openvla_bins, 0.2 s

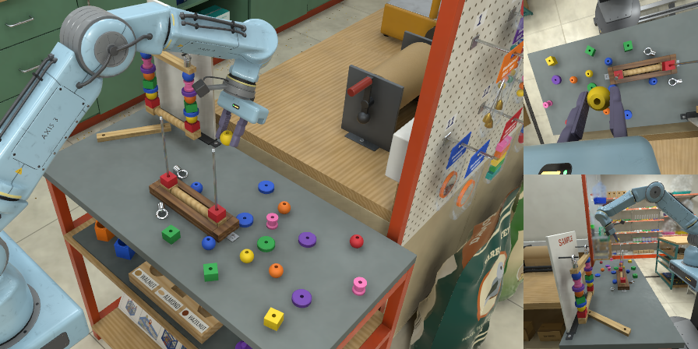R -81 -85 1170, -34 90 28, -74 -44 51, 30. Camera 963, 2 -76 -65

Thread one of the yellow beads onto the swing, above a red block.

126 128 128 128 128 128 0
